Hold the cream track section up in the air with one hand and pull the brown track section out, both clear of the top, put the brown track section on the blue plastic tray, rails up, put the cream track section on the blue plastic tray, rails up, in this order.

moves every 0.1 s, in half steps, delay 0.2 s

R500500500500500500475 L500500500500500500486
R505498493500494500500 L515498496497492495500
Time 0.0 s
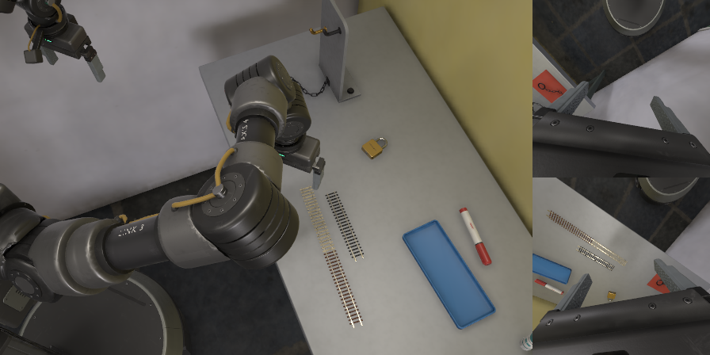C563 R497740372500600500409500541110e486654313 L388730431500600500409500541110e326644434

R517496482500484500460 L536496487492480489468
R529496468498474500461 L564492479485466482500
R538494459498466500460e489486478 L587490472479454477484
R546492450498460500470e485482476 L604488469472448472500
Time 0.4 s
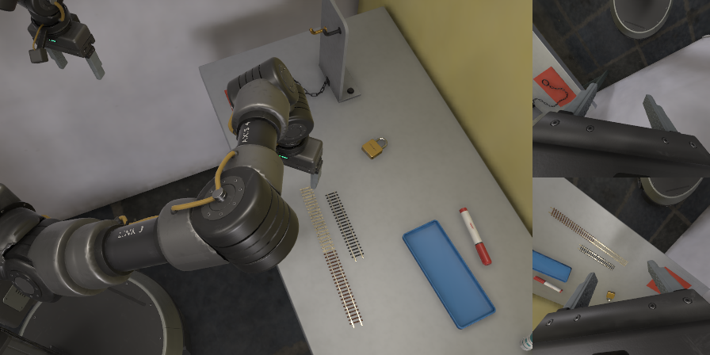C563 R500740369500600500406500533075e486654311 L393729429506600496405507531076e327647436

R553490445498454500465 L610488464466446469490
R553492441498452502500 L614486464462446468500
R555492443496452499500 L619486463458448470500
R553492445496454499500 L621486463455452473500
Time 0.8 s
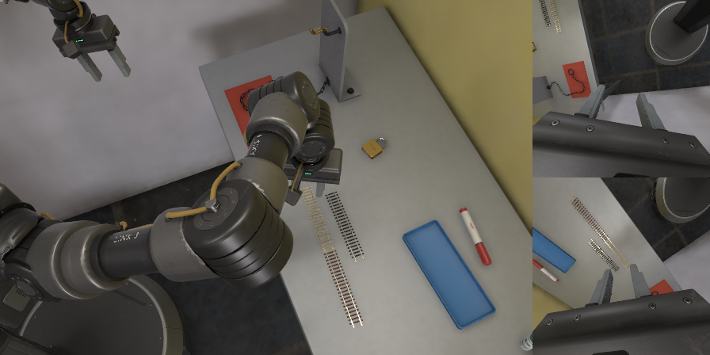C563 R508739360500600499400500509026e484652307 L411728424525595483403525498056e330654439

R545492452496460499500 L612488466455456475500
R536494461498466500500 L595488469460464480500
R529494468498474498500 L576490477466470485500
R519496479498482498500 L549492485477480491500
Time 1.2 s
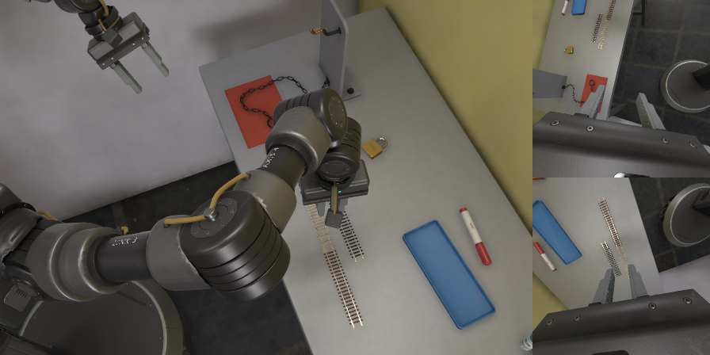C563 R518737350500600497402499481025e483651303 L433725417547583469415534461056e336667443

hold
hold
R498498500500500500500
L500500500
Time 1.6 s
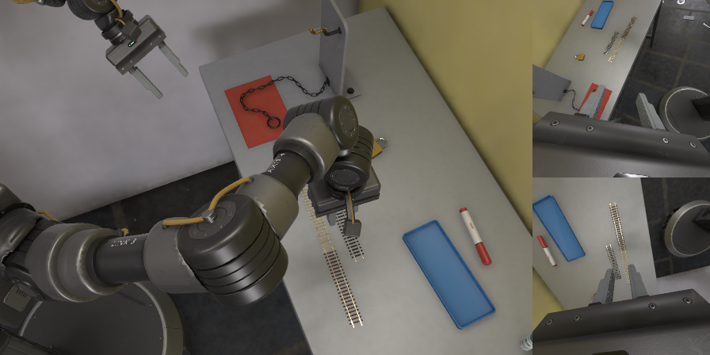C563 R521737347501600496405500470025e483651302 L441724414555576465422532447056e340675444

hold
hold
R500502500
R498506500 L498506500
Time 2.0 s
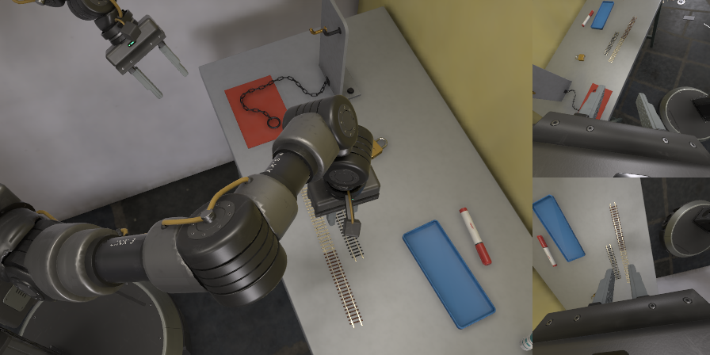C563 R521737347501600497405500470025e483651301 L441724414555576465422533447056e340675444

R498516500e500516500 L498516500e498518502
R500530500e500530500 L498530500e498532502
R500542500e500542500 L500542500e500544500
R500552502e502548500 L500552502e500548502
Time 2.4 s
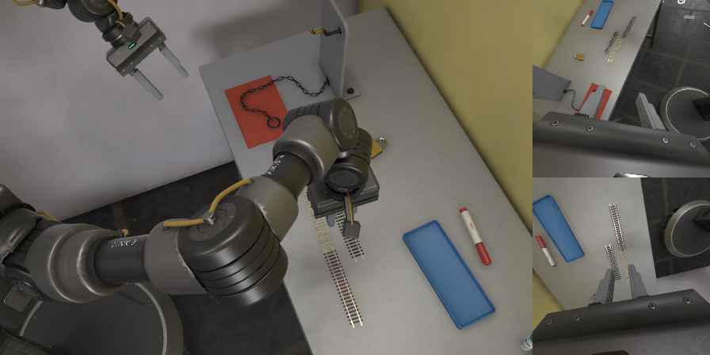C563 R521739347501600497405500470025e483652301 L441726414555576465422533447056e340676444

R500556500e502552498 L500556502e500552502
R500554500e502552500 L500554500e500554502
R500548500e500548500 L500548500e500550500
R500546500e500548500 L500548500e500548500
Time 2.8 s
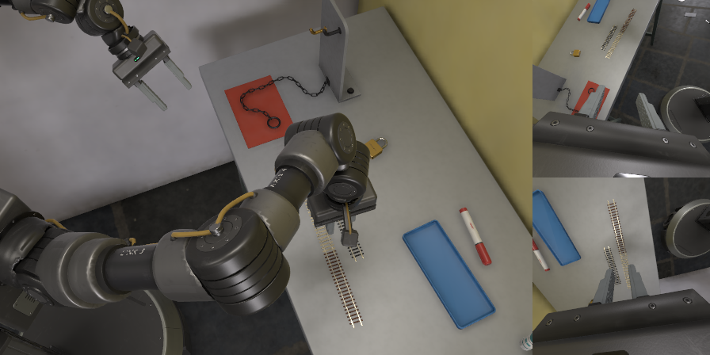C563 R521749347501600497405500470025e483661301 L441736415555576465422533447056e340685444

R500548500e500548500 L498548500e498548500
R500548500e500548500 L500548500e500548502
R498546500e500546500 L498546500e500548500
R498542500e498544500 L500542500e500544500
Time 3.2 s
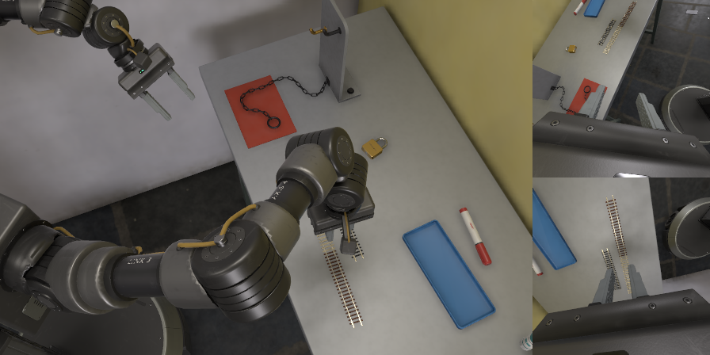C563 R521758347501600497405500470025e483670301 L441745414555576465422533447056e340694444

R498544500e498546500 L498544500e500546500
R500546500e500548500 L500546500e500548500
R500546500e500548500 L500548500e500546500
R500548500e500548500 L500548500e500548500
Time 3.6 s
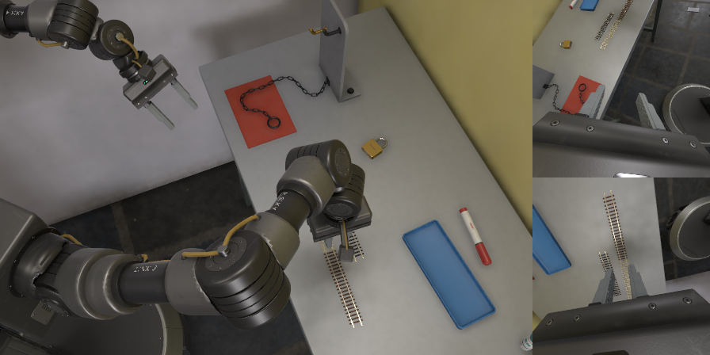C563 R521767347501600497405500470025e483679301 L441754414555576465422533447056e340703444

R500550500e500550500 L498550500e500548500
R500548500e500548500 L498546500e500548500
R500544502e500546500 L500546500e500546500
R498542500e500544500 L500544500e500546500
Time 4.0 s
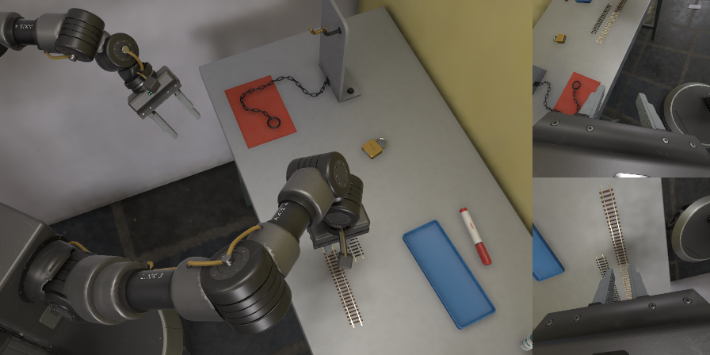C563 R521776347501600497405500470025e483688301 L441763414555576465422533447056e340712444

R498540500e498544500 L500542500e500544500
R500534500e496540499 L500532500e498538498
R500522500e496528501 L500520500e498526498
hold
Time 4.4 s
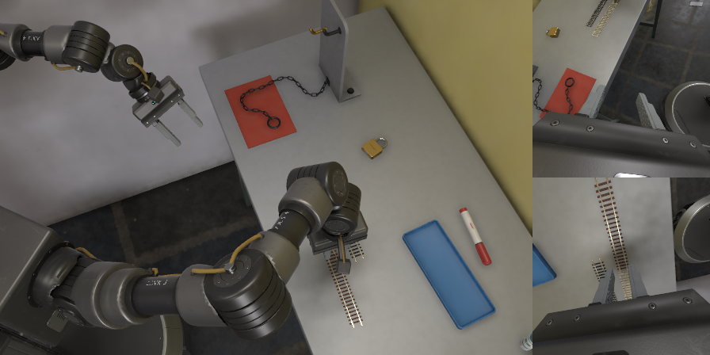C563 R521784347501600497405500470025e483696301 L441772414555576465422533447056e340721444

hold
L498500500
hold
hold
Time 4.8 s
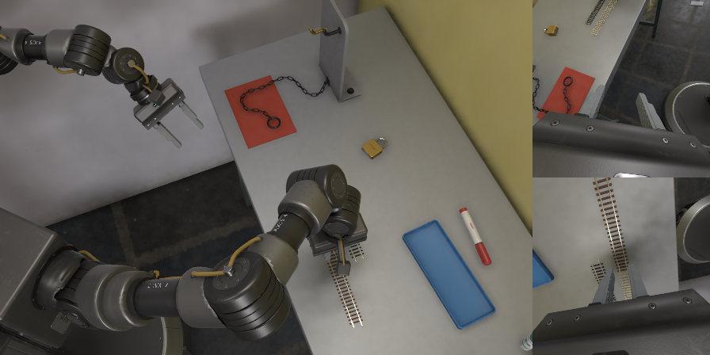C563 R521786347501600497405500470025e483700301 L441773414555575465422533447056e340724444

R498518500
R498536500
R498552500
R500550500
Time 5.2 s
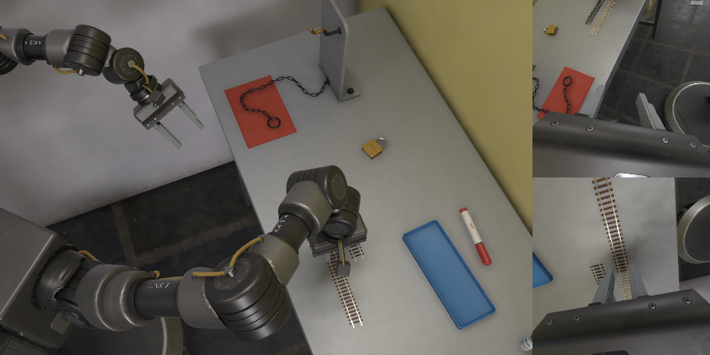C563 R521788347501600497405500470025e483700301 L441773414555576465422533447056e340724444

R500540500
R498526500
hold
R500504500
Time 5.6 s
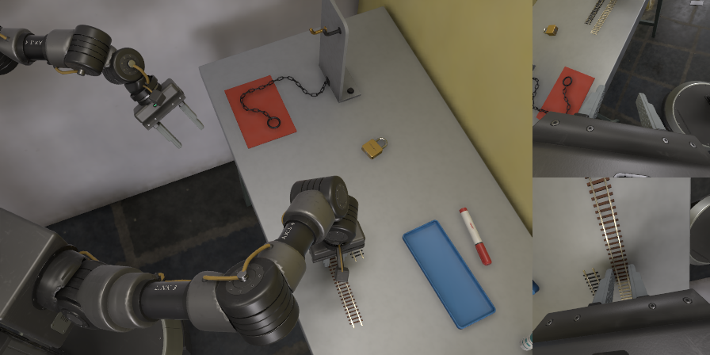C563 R521796347501600496405500470025e486705301 L441773414555576465422533447056e340724444

hold
R500502500500500500475
hold
hold
hold
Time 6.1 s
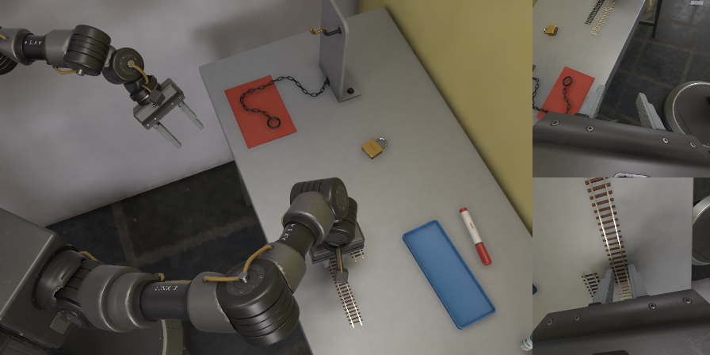C563 R521797347501600497405500470020e487706301 L441773414555576465422533447056e340724444

hold
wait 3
R500486500 L508500497494496501490
R500468500 L519498495488492502500
R499444504500498500500 L530498490484488502500
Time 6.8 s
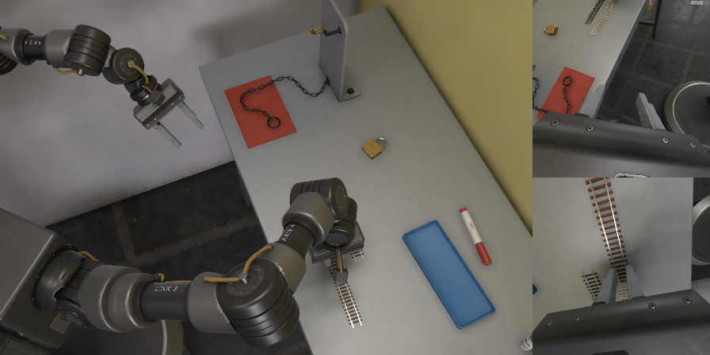C563 R521797347501600497405500470018e487706300 L441773414555576465422533447056e340724444

R492434511500494500500 L534496489480486501500
R479436535500480500500 L538496487478484501500
R464450564500466500500 L540494488474482500500
R453470586500456500500 L542494488474480500500
